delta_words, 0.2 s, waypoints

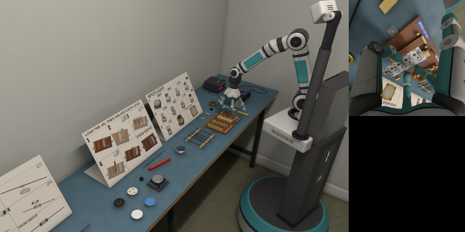R 376 1027 1724, -8 99 -9, -59 -12 -79, 36, tips 0 -28 133, 98 -32 141, 14 20 133, -14 21 132, -99 -32 140. Base. Camera 1105, 1 53 84, 100 -1 0

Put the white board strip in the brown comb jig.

R right 6 down 18 near 8 ccw 1 close 15t500503499i500500500m501497499r499497499l499500499 B500500500
